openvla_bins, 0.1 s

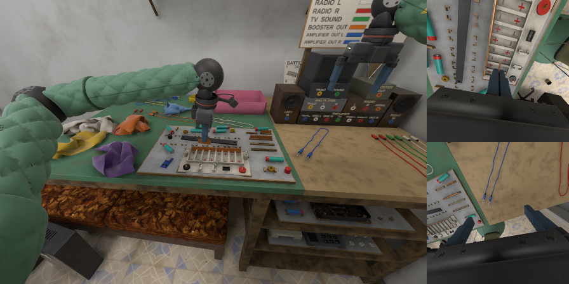R 436 -170 491, 0 82 57, 98 12 -17, 110. L -30 -15 557, -7 81 58, -8 58 -81, 1. Base. Camera 1231, 0 -82 -57

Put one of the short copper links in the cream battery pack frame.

128 128 128 128 128 128 255 119 139 128 129 128 128 1 128 128 128
